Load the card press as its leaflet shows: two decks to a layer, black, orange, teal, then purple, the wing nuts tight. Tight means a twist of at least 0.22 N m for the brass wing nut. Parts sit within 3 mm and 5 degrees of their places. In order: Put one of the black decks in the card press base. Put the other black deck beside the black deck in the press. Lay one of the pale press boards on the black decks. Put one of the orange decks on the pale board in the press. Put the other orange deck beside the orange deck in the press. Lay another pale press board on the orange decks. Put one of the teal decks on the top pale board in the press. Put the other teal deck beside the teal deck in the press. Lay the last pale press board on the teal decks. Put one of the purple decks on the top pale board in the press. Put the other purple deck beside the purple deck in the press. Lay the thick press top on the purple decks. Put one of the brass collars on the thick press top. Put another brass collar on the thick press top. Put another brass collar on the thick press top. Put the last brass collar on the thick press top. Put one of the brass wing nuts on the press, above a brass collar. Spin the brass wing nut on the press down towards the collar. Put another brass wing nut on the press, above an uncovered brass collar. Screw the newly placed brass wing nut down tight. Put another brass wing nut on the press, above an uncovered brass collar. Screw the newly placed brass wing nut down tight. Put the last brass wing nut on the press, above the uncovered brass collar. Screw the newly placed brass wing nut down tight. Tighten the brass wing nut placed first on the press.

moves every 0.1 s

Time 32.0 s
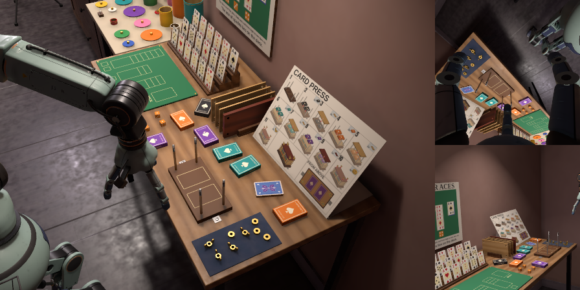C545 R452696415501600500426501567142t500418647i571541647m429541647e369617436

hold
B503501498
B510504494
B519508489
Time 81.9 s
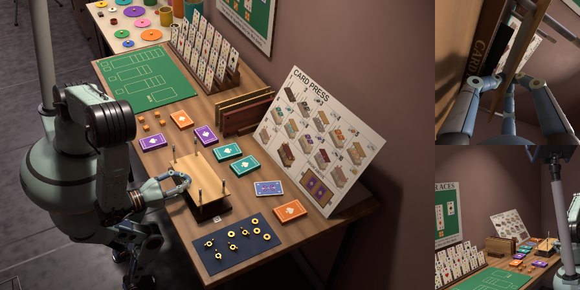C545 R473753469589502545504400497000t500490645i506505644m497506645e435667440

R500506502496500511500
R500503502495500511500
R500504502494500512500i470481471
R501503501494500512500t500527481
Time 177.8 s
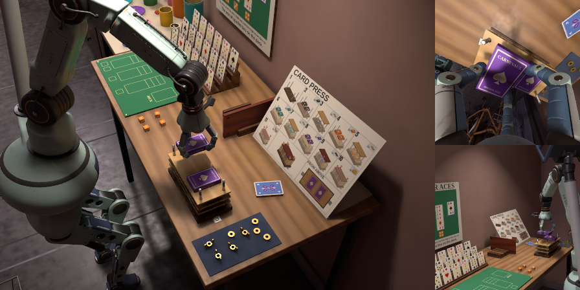C545 R480729479500600500543500410069t500452647i535521646m466520646e409623508

R498522490
R499517497
R499509500499500500500
hold
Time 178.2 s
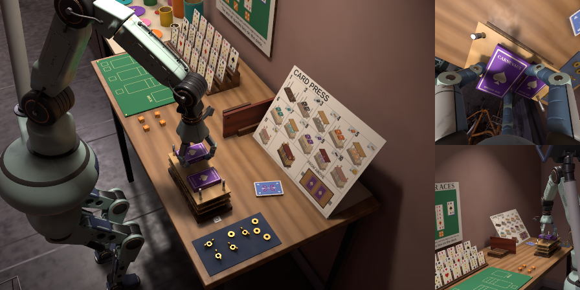C545 R479735478500600500544500410069t500452647i535521646m466520646e412625506

hold
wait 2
R500502500
R500505501
R500510501500499501500
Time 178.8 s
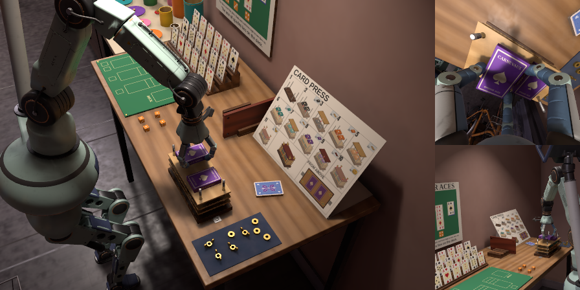C545 R479736478500600500544500410069t500452647i535521646m466520646e413625506

R500513501
R500514501
R500512500
R500508500
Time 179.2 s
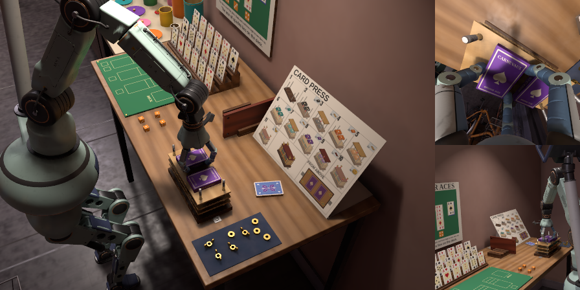C545 R479742478499600500544500410069t500452647i535521646m466520646e416627505

R500504500
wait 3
R500500500t500507499i499496499m501496499
Rt500500501i499500500m501500500
Rt500498500i502501500m498501500
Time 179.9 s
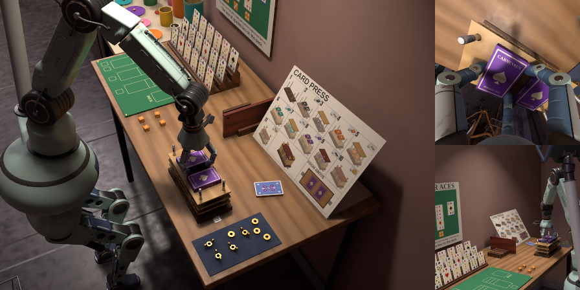C545 R479743478499600500544500410071t500450647i534521646m467521646e416627505

Rt500496500i504502500m496502500
Rt500491499i513507500m486507500
Ri513506500m486507500
Rt500498499i508504500m491504500
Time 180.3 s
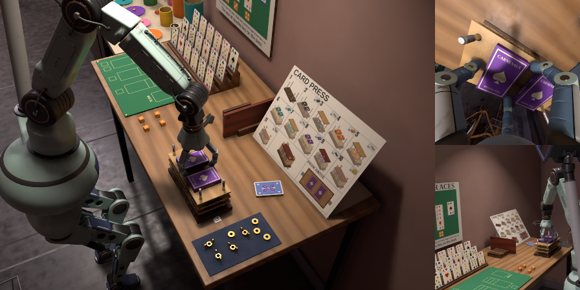C545 R479743478499600500544500410094t500441647i546527646m454527646e416627505

Rt500503500i503501500
R500497500
R500491500
R500487500
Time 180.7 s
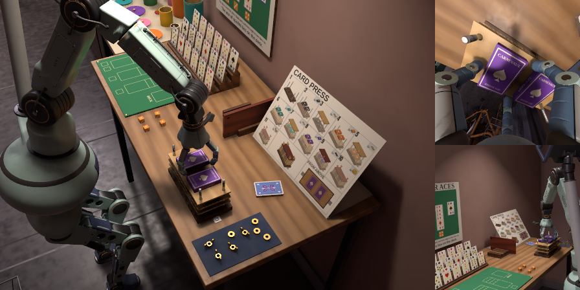C545 R479740478499600500545500410094t500445647i547528646m453527646e415627505

R499486500
R500489500
hold
hold
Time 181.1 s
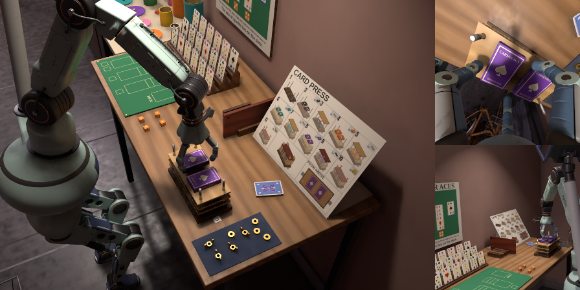C545 R479737478499600500544500410093t500445647i547528646m453527646e413625506

R500500500
hold
R500497500500499500500t500512500i489494500m511494500
R501491501
R503486504500494500500t500511500i490494500m511494500
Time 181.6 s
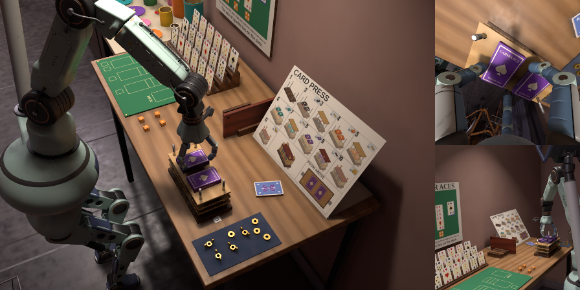C545 R479735478499600500545500411076t500454647i540523646m460523646e412625506

R507483509501486500500t500512500i490494500m510494500
R512485514501478501500t500512500i490494500m510494500
R517492520501470501500t500513500i490494500m510494500
R519498524501465501500t500512500i490494500m510494500
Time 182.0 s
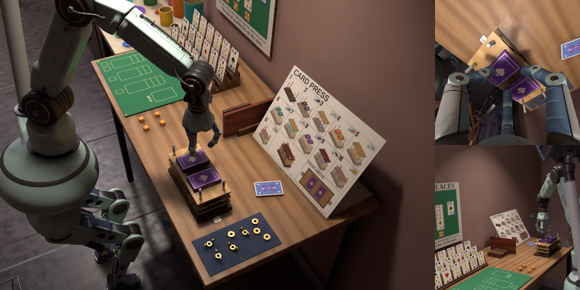C545 R484729484498600501571502430049t500469647i529517647m472516646e413625508

R520500526501464501500t500506500i491495500m508495500
R520500527501464501500t500505500i496497500m504498500
R519501527501463501500t500502499
R519501527501463501500t500506498i495497498m505497498
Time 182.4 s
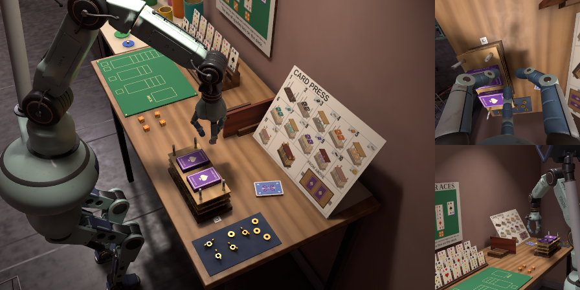C545 R493729496496600500597504478033t500477647i522512647m479513647e418628511

R520501526501463501500t500502499i497499499m502498499
R520500527501463501500t500504499i494497498m506497498
R519501527500463501500t500498501i501501501m499501501
R519501527500463501500t500497501
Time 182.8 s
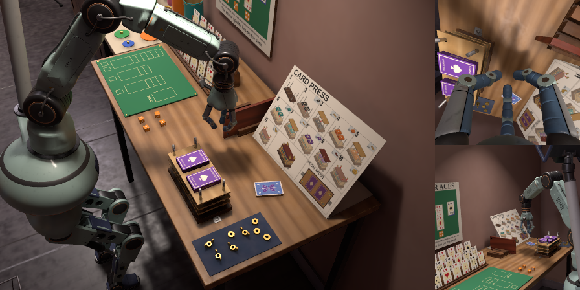C545 R501730507495600497594506533024t500480646i517510645m483510645e425633514

R519500527500463501500
R520500526500463501500
R520500527499463501500
R520501527499463500500
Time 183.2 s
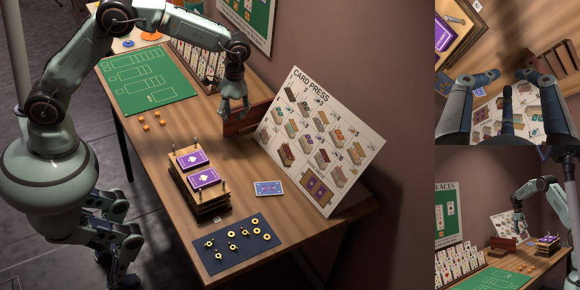C545 R510730519495600493562508578030t500477646i520511646m480512646e431639519

R519501526499463500500
R519500526499463500500
R519500527499463500500
R519500527499464500500
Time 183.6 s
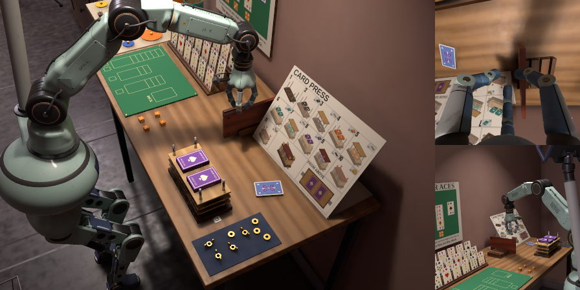C545 R518730531499599490511510599030t500477646i520512646m480512646e436645525

R519500527499464500500
R518502525499468500500
R517506523500474499500
R514508518500483499500
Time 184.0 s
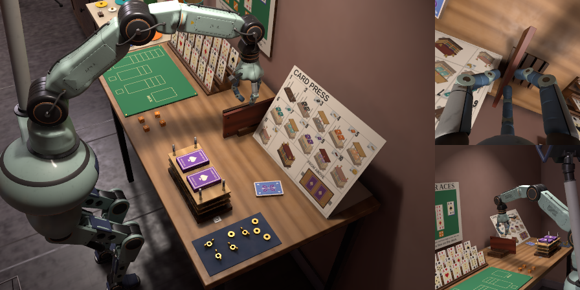C545 R526731542504599489464512593030t500477646i520512646m480512646e440652530

R509508511500491499500
R504506505
hold
R500501500
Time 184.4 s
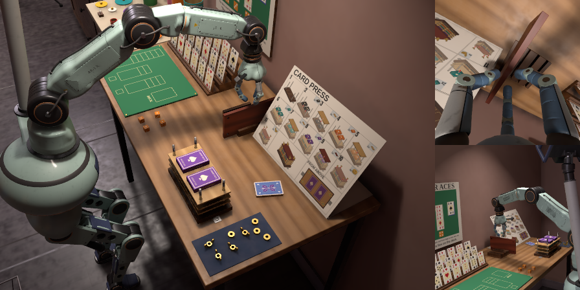C545 R528733545505599489457512589030t500477646i520512646m480512646e442655532

R500500500500500500500
hold
hold
R498498497t500494500i506503500m494503500
R495495492t500482500i516509500m484509500
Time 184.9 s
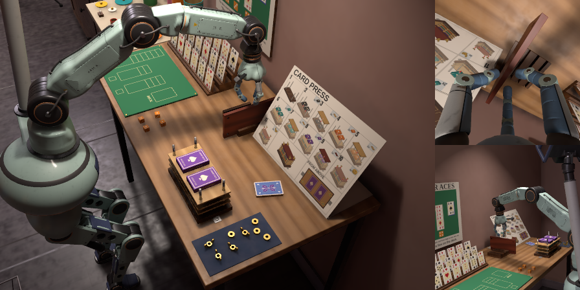C545 R528733544505599489457512589037t500473646i523513646m477513646e442655531

R490494481501500500500t500471500i525514500m475514500
R484495470t500476500i522513500m478513500
R479497461502500501500t500486500m486508500
R475499456502500502500
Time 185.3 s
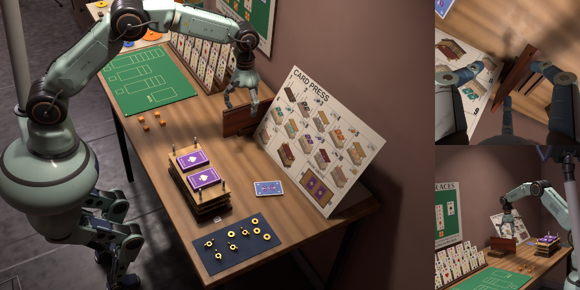C545 R521731530505600491457510590091t500446647i546527647m454527647e436645525

R474500453502500501500
R474500452502500501500
R474500453
R475500454501500502500
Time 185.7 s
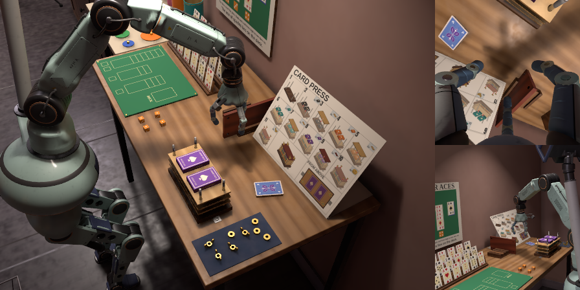C545 R509731510504600494456507590093t500445647i547527647m453527647e428636517

R475500453502500502500
R474500453
R474500453501500501500
R474501453502500501500
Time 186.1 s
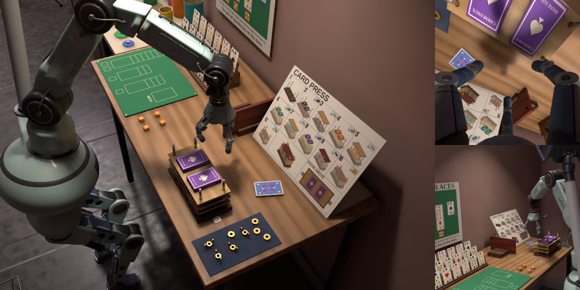C545 R498731489502600497456504590093t500445647i547527647m453527647e421631509

R474501452
R475501454501500502500
R477502459501500502500
R482505466501500501500
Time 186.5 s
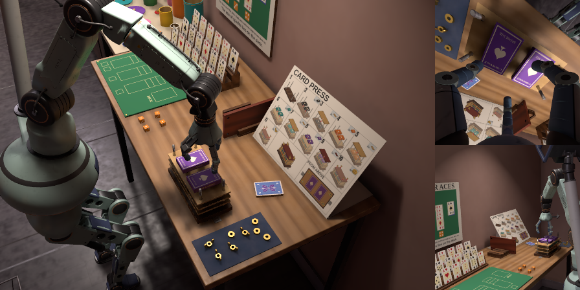C545 R488732470501600500456501590093t500445647i547527647m453527647e418628503

R488506478
R493506488
hold
hold
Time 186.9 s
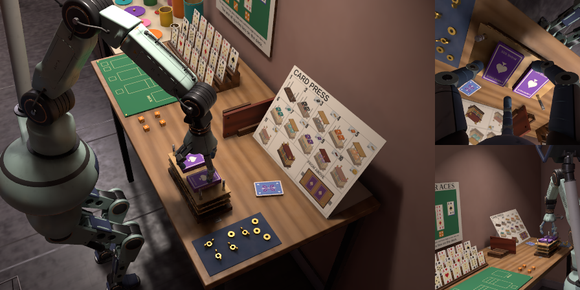C545 R485734465500600500456500590093t500445647i547527647m453527647e418629500

R500500500
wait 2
R500504500
R501510500
R501516500
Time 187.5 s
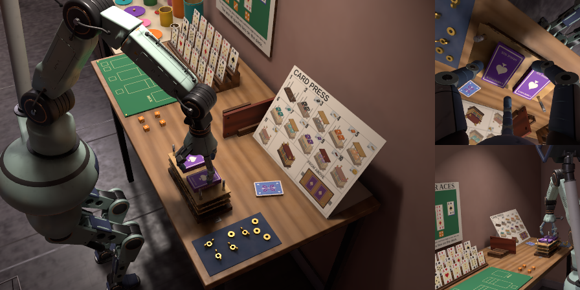C545 R485736465500600500456500590093t500445647i547527647m453527647e418629500

R501520499500499500500
R500516499
R500511500
hold
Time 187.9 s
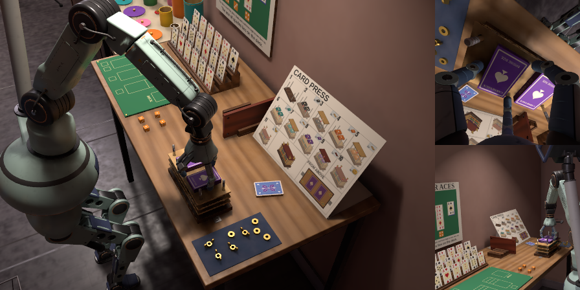C545 R485743465500600500455500589093t500445647i547527647m453527647e421631498

hold
R500500500
hold
Rt500506500i495497500m505497500
Rt500512500i490494500m510494500
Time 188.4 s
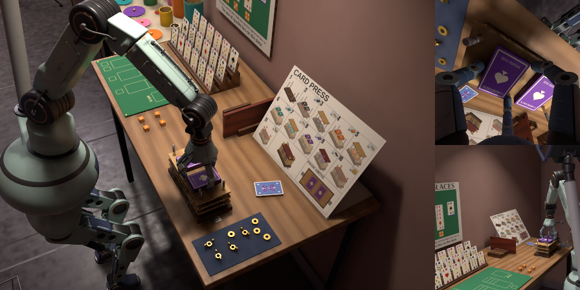C545 R485743465500600500455500589087t500449647i545526647m455526647e422631498

Rt500512500i490494500m510494500
Rt500503500i490494500m510494500
Rt500502499i498498499m502498499
Rt500507499i496496499m504496499
Rt500512498i494494498m506494498
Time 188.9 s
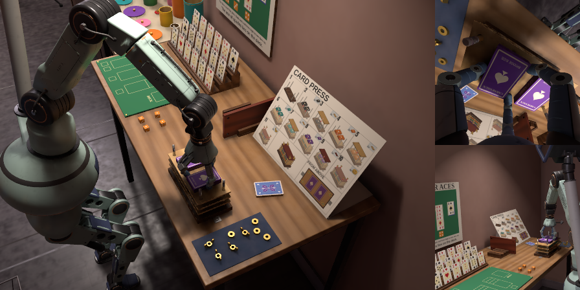C545 R485743465500600500455500589074t500453647i537523646m463523646e422631498

R500499501
Rt500513498i492492498m508492498
Rt500512498m507491498
R500500501i493491499
hold
Ri495491499m506491499
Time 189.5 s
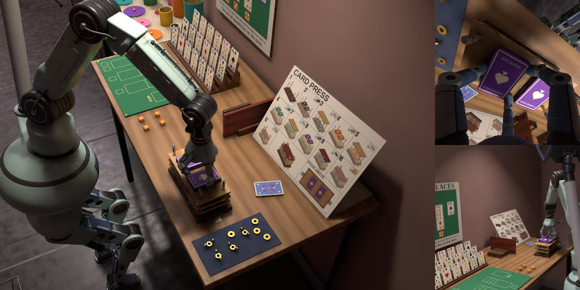C545 R485743466500600500455500589071t500453647i535522646m464522646e421631499

hold
hold
Rt500506499i498495499m502495499
Rt500501500i500501500m500500499
Rt500498500i502501500m498501500
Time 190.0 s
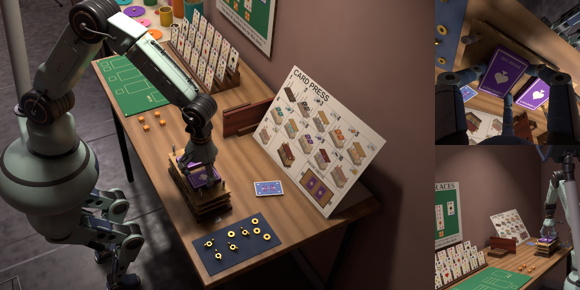C545 R485743466500600500455500589073t500452647i536522646m464522646e421631499

Rt500496500i504502500m496502500
Rt500492500i511505500m490505500
Rt500493500m490504500
Rt500498500i506503500m493503500
